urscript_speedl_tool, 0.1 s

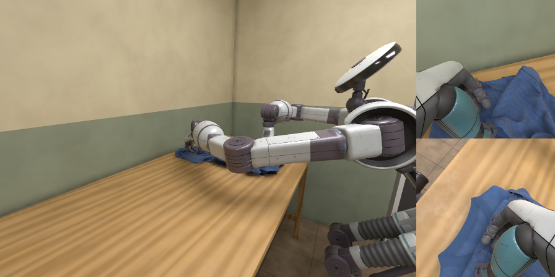R 367 383 1141, 28 87 40, -51 49 -71, 36, tips 21 30 153, 30 87 154, 6 87 154. L -78 411 1316, 26 89 38, 82 0 -57, 29, tips 21 -33 153, 30 -82 155, 6 -82 154. Base. Camera 454, 0 24 97, 100 0 0

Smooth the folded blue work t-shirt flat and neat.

speedl(in_tool([0.003, 0.002, -0.030, 0.00, 0.00, 0.00]), a=5) # right
rq_move(162) # right
set_thumb([0.000, 0.000, 0.000]) # right
set_index([0.000, 0.000, 0.000]) # right
set_middle([0.000, 0.000, 0.000]) # right
speedl(in_tool([-0.003, 0.004, -0.039, 0.01, -0.07, 0.00]), a=5) # left
rq_move(193) # left
set_thumb([0.000, 0.000, 0.000]) # left
set_index([0.000, 0.000, 0.000]) # left
set_middle([0.000, 0.000, 0.000]) # left
set_base([0.000, 0.000, 0.00])
